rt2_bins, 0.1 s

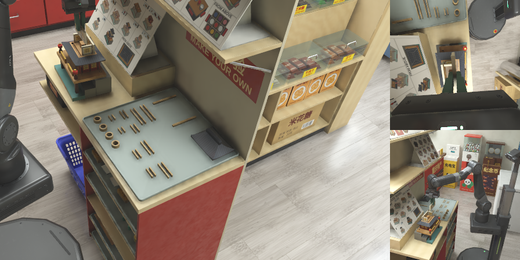R 535 220 294, 0 0 -100, -97 25 0, 7. Base. Camera -240 -1009 1179, 57 44 -69, 70 -70 12

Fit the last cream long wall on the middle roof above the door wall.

0 129 142 120 126 127 127 255 128 128 128
